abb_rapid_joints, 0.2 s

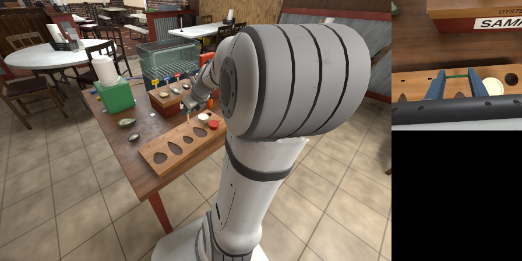R joints 19 -1 119 29 41 -57, 524 -86 102, 48 17 -86, 32 -95 -1, 39. Torso joints 261. Base. Camera -1 115 498, 67 -31 -68, -42 -91 0
MoveAbsJ [19.3,-0.9,118.6,29.3,41.1,-56.6], vmax, fine, tool0;
g_MoveTo 39.3;
Set_torso [261.2];
Set_base [0.0,0.0,0.0];

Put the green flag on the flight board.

MoveAbsJ [19.3,-0.6,119.1,29.8,40.4,-57.1], vmax, fine, tool0;
g_MoveTo 36.9;
